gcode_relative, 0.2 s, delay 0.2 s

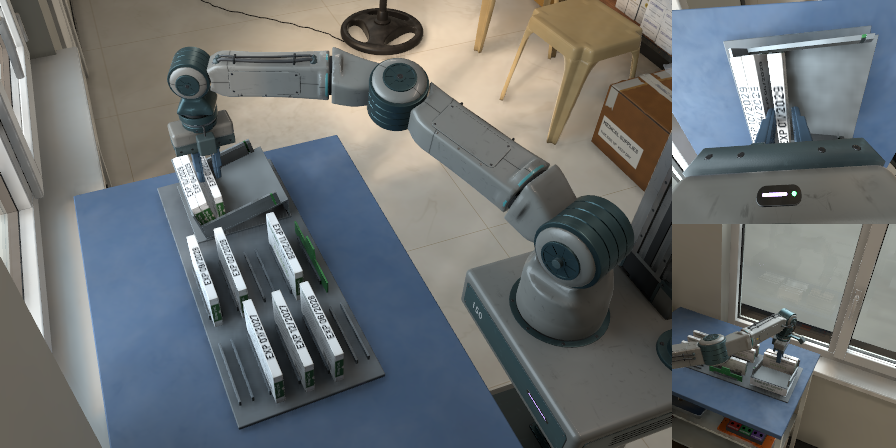R 549 -480 102, 0 1 -100, -100 -5 0, 22. Base. Camera 648 541 976, -23 -66 -71, -94 34 0

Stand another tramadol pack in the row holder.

G91 G1 X-8.9 Y22.0 Z20.3
